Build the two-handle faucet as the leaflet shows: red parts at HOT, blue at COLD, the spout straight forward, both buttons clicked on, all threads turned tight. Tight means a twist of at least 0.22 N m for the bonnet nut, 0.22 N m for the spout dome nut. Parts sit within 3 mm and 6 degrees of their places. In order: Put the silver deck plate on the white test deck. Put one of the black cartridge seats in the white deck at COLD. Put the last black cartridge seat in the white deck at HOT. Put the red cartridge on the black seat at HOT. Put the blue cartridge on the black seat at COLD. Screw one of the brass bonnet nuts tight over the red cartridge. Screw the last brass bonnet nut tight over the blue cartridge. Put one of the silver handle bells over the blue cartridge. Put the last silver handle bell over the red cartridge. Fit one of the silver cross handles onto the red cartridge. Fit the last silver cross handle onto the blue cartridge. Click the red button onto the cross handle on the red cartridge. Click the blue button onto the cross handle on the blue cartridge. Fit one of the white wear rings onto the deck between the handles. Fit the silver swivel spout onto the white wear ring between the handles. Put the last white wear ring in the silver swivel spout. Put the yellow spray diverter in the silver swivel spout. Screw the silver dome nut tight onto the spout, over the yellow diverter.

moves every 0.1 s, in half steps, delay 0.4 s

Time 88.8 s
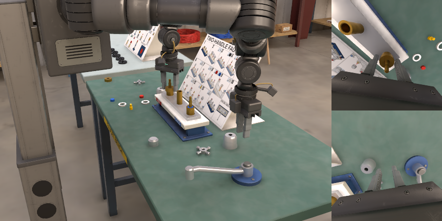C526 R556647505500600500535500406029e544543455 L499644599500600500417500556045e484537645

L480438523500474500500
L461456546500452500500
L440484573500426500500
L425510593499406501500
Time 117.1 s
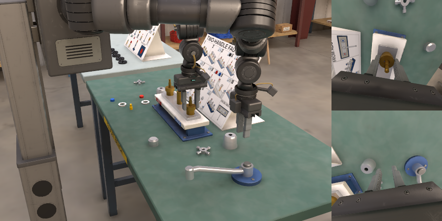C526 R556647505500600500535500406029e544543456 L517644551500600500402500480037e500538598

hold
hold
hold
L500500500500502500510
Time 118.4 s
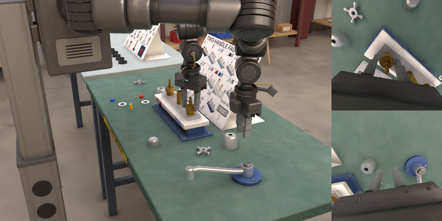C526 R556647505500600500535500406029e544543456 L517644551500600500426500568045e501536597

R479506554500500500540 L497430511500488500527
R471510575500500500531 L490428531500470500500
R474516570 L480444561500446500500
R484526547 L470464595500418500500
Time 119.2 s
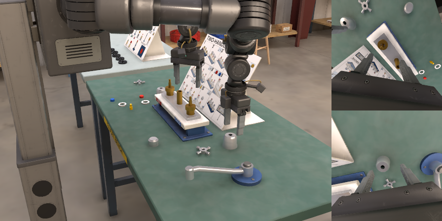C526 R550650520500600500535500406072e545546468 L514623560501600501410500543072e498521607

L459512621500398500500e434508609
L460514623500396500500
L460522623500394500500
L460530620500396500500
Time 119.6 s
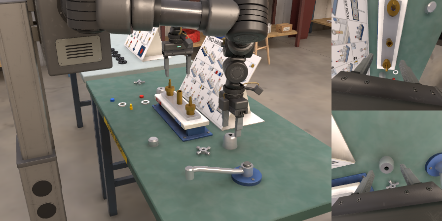C526 R549652522500600500535500406072e545549471 L506622586500600500405500469072e489523633

L462544613501398501500
L465560607501396501500e426546561
L472576588500410500500e440550547
L480588561501430499500
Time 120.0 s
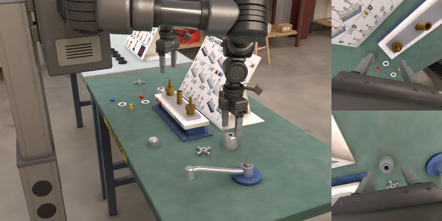C526 R549652522500600500535500406072e545549471 L497626612500600500453500412072e474526656

L488584538501454499500
L495566515
L500536503
L499514499
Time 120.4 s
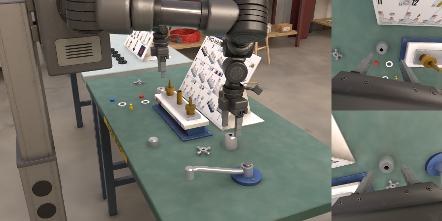C526 R549652522500600500535500406072e545549471 L491640633500600500522500402072e458536671

hold
L500500500500500500500
hold
hold
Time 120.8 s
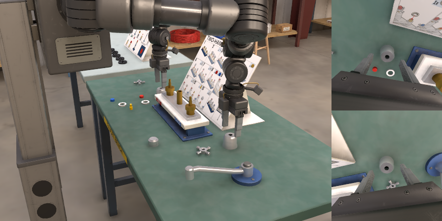C526 R549652522500600500535500406072e545549471 L489652637500600500535500406072e455546672

R500514500
R499530501
R497540500
R499542501
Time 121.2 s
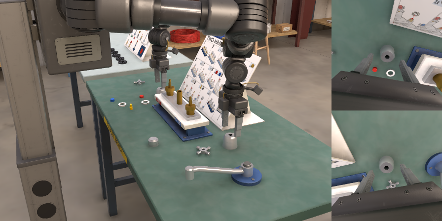C526 R549652522500600500535500406072e545549471 L489652637500600500535500406072e455546672

R500534500
R500524500
R500512500
hold
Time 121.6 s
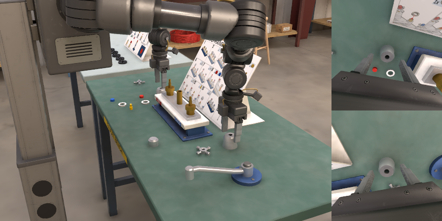C526 R549659522500600500535500406072e544552472 L489652637500600500535500406072e455546672

hold
R500498500500500500460
R500500500500500500460
R500500500500500500460
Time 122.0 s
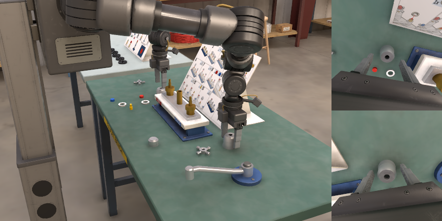C526 R549663522500600500535500406072e543556473 L489652637500600500535500406072e455546672

R499500499500500500460
R500500500500500500460
R500500500500500500490
R500500500500500500490
R500500500500500500490
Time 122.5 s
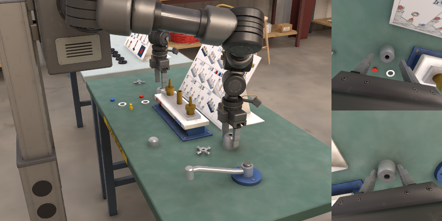C526 R549663522500600500535500406050e543556473 L489652637500600500535500406072e455546672

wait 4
R497478500
R491456505
R481432517
R467420530e506444513
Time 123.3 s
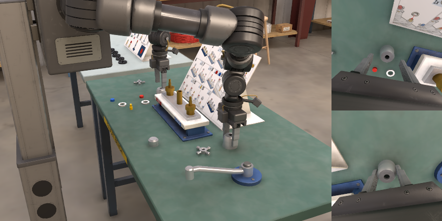C526 R549663522500600500535500406048e543557473 L489652637500600500535500406072e455546672

R458416540
R450420546
R445426550 L500498500
R442432552
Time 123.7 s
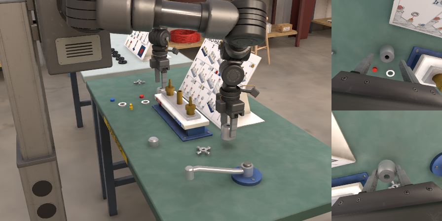C526 R546653524500600501535500406048e544551473 L489652636500600500535500406072e455546672

R441434554
R441438554e486452562
R439446555e478438571
R441458557e475448571
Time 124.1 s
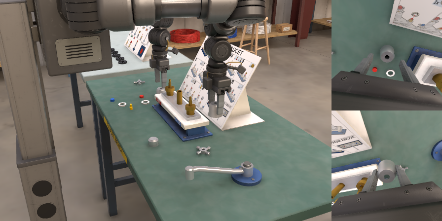C526 R536636534500600500535500406048e545540479 L489652637500600500535500406072e455546672

R453486543
R469512528
R487524512
R496524504
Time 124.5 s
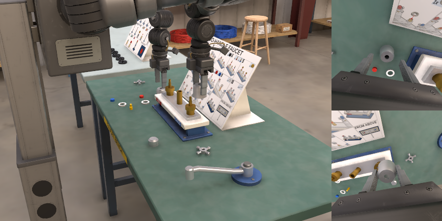C526 R523624546500600500535500406048e542529493 L489652636500600500535500406072e455546672

R500514500
hold
hold
R499510499 L500514500
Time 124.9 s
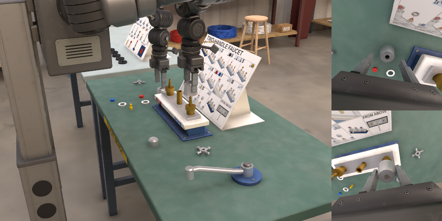C526 R517626551500600500535500406048e539529501 L489652637500600500535500406072e455546672

R499522499 L501530499
R500532500 L500542497
R500534500 L499542499
R500530500 L499534501e509516492
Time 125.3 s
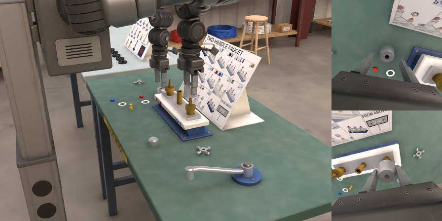C526 R517627552500600500535500406048e539531502 L489652637500600500535500406072e455546672

R500526500 L500524500501500499460e506510495
R499520499 L501512499501500499460
R499516499 L499504499500500500460
R500520500 L500500500500500500460
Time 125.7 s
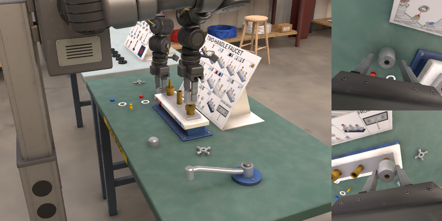C526 R517634551500600500535500406048e539535502 L489661636500600500535500406072e456552671

R500526500 L500498500500500500490
R500528500 L500498500500500500490
R500526500 L500500500500500500490
R500520500
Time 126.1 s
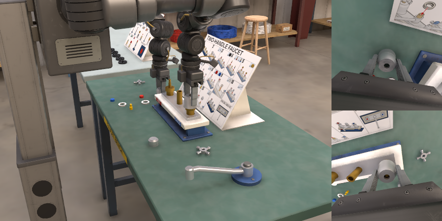C526 R517638551500600500535500406048e539539503 L489663636500600501535501406048e457553670

R500512500
hold
hold
hold
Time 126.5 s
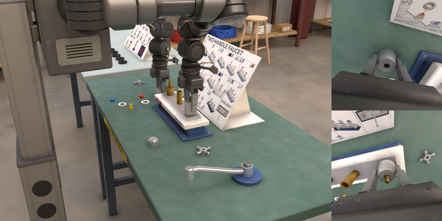C526 R517644551500600500535500406048e539544504 L489663636500600501535501406048e457553670

hold
hold
R499500499500500500512
hold
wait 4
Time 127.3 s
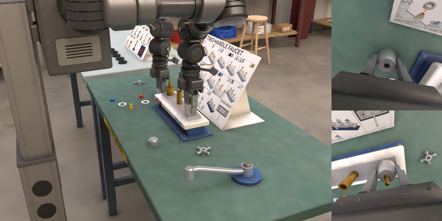C526 R517645551500600500535500406048e538545504 L489663636500600501535501406048e457553670

R500488500 L499486499
R500466500 L500462497
R500440497 L503432492
R502422490 L504408483
R506422473500496500518e507434472 L506398468e511434501
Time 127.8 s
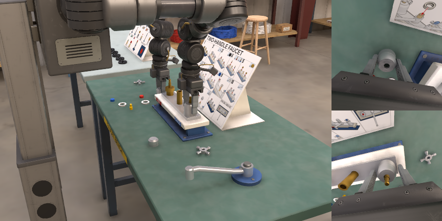C526 R517645551500600500535500406060e538545504 L489663636500600501535501406048e457553670

R511436447500490500500 L511398450
R518466419500486500500 L519410432
R523500401500484500500 L524424416e556448457
R524530395500484500500 L526438404e565454447
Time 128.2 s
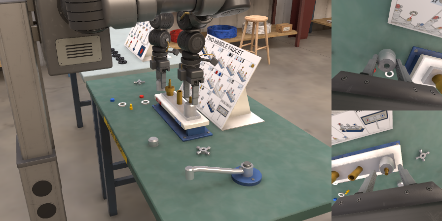C526 R517634551500600500535500406060e539537501 L490650635501600501535500406048e456545671

R520550400499484501500 L526448401e568460435
R517568414499484501500 L523466409e563474438
R513582431500482500500 L519486423e555492439
R510594451500484500500 L512508448e537508461
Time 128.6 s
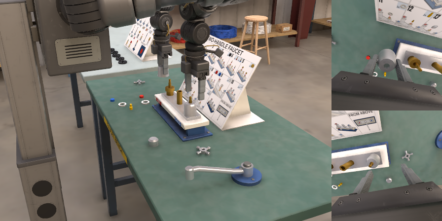C526 R520626535501600500544500410078e543529486 L493631622500600501535500406048e464533666

R507600466499488499500 L507520475e519516480
R505588482499492499500 L502520493e507518493
R500564494 L499510501e501510499
R499538499 L499502501499500499500e499502501
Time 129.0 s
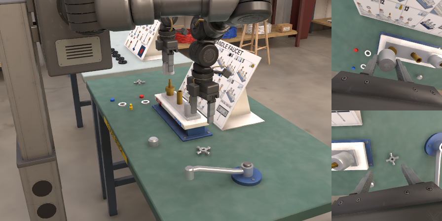C526 R524640517500600501555501416078e545539469 L498624602500600501535501406048e478527652

R497516500 Le499498501
hold
R500500500
hold
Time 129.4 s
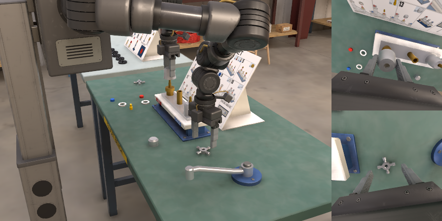C526 R525658512500600500560500420078e544553466 L499627599500600501535501406048e480530649

L501506501
L500516500
L500526500
L500532500
